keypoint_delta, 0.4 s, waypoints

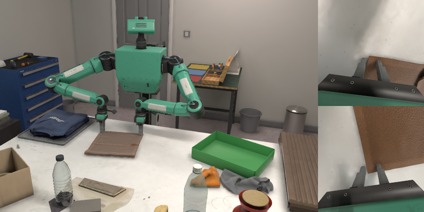R -370 872 1834, -1 100 -8, -11 -8 -99, 30. L -107 872 1800, -1 100 -7, -11 -7 -99, 30. Base. Camera 1687, 1 35 94, 100 -2 0

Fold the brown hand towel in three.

R499504496500499490503501511 L500504497500500509498499491 B500500500
